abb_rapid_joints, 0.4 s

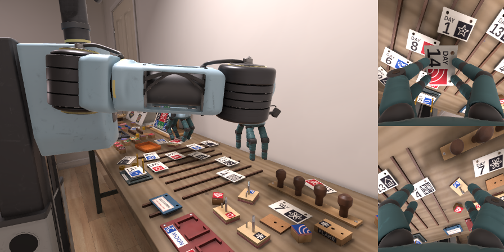R joints 83 26 -82 85 -97 94 -21, 513 -88 126, 0 0 -100, -18 -98 0, 94, tips 19 -55 131, 19 55 131, -19 56 131, -19 -55 131. L joints 92 63 -97 129 -93 86 14, 372 206 112, 0 1 -100, 62 -78 -1, 38, tips 19 27 131, 19 -27 131, -19 -27 131, -19 27 131. Torso joints 716. Base. Camera 123 -657 357, 31 93 -22, 95 -32 -4
T_ROB_R: MoveAbsJ [83.3,26.3,-82.1,85.4,-96.6,94.2,-21.0], vmax, fine, tool0;
T_ROB_R: g_MoveTo 94.2;
T_ROB_R: Set_thumb [18.5,-55.2,131.0];
T_ROB_R: Set_index [18.6,55.2,131.0];
T_ROB_R: Set_middle [-18.6,55.5,131.1];
T_ROB_R: Set_ring [-18.6,-55.0,131.0];
T_ROB_L: MoveAbsJ [92.5,63.2,-96.8,129.2,-92.7,86.1,14.5], vmax, fine, tool0;
T_ROB_L: g_MoveTo 37.7;
T_ROB_L: Set_thumb [18.5,26.5,130.9];
T_ROB_L: Set_index [18.6,-27.4,130.9];
T_ROB_L: Set_middle [-18.6,-27.2,130.8];
T_ROB_L: Set_ring [-18.6,26.7,130.8];
Set_torso [715.9];
Set_base [0.0,0.0,0.0];

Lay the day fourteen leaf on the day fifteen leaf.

T_ROB_R: MoveAbsJ [83.4,26.4,-82.1,85.5,-96.5,94.2,-21.0], vmax, fine, tool0;
T_ROB_R: g_MoveTo 94.1;
T_ROB_R: Set_thumb [18.5,-55.3,131.0];
T_ROB_R: Set_index [18.6,55.3,131.0];
T_ROB_R: Set_middle [-18.6,55.0,131.1];
T_ROB_R: Set_ring [-18.6,-54.6,131.0];
T_ROB_L: MoveAbsJ [91.5,43.1,-95.1,134.6,-92.1,86.5,65.9], vmax, fine, tool0;
T_ROB_L: g_MoveTo 22.9;
T_ROB_L: Set_thumb [18.6,19.4,129.3];
T_ROB_L: Set_index [18.6,-17.4,128.8];
T_ROB_L: Set_middle [-18.6,-17.2,128.7];
T_ROB_L: Set_ring [-18.6,16.9,128.4];
Set_base [0.0,-0.2,0.0];
